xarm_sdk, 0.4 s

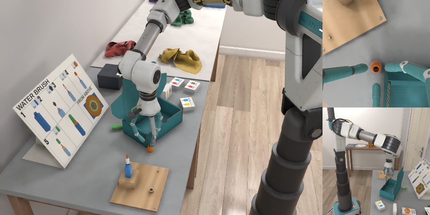R 421 -263 56, 0 0 -100, 8 -100 0, 36, tips 0 -24 199, 21 12 200, -21 12 199. Base. Camera 602 629 893, -20 -78 -60, -97 25 0
arm.set_servo_cartesian([420.7, -263.0, 55.8, 179.9, 0.2, 4.5])
arm.set_gripper_position(173)
arm.move_thumb(0.0, -24.0, 199.0)
arm.move_index(21.2, 12.2, 199.5)
arm.move_middle(-20.8, 12.2, 199.0)
base.move(0.0, 0.0, 0.0)

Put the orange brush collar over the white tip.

arm.set_servo_cartesian([419.1, -264.8, 47.8, 180.2, 0.1, 3.1])
arm.move_thumb(0.0, -23.7, 199.0)
arm.move_index(21.7, 11.5, 199.5)
arm.move_middle(-20.9, 12.2, 198.9)
base.move(0.1, 0.0, 0.0)
